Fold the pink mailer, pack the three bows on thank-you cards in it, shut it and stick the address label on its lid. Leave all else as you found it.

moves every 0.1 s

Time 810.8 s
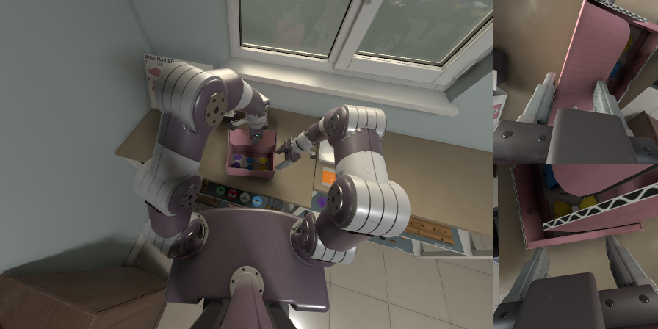C562 R534676351454589504508500600078e553569308 L506646364502597525502525403053e475547304

L506505495499514503500
L503510490498509502500
L500515485497503501500
L500524482495501501500
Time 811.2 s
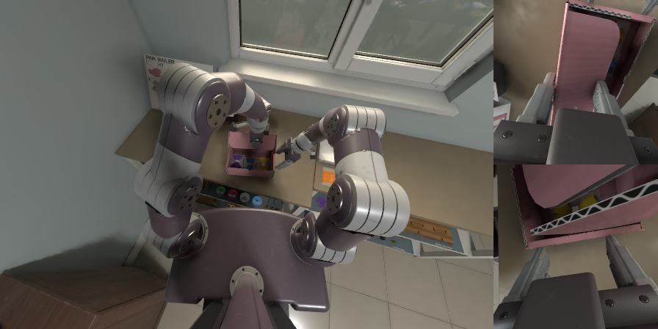C562 R534676352454589504509500600078e554570309 L507648360502597523492523403053e476547304

L499531482493501501500
L498526484
L498524484500500500500
L498522486503499500497
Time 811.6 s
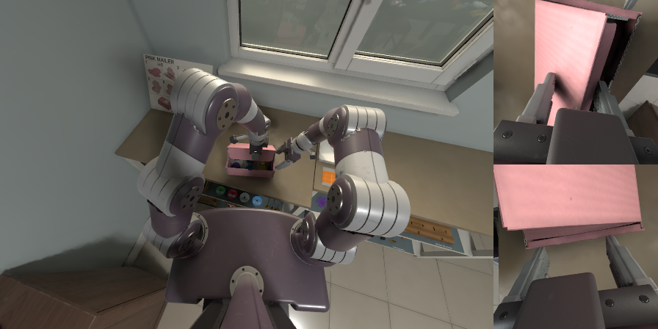C562 R534676351454589504508500600078e553569308 L506660352501598519491519402054e479550306

L498519490505499499500
L498517492505500499500
L498515492505500499500
L499510494504500499500
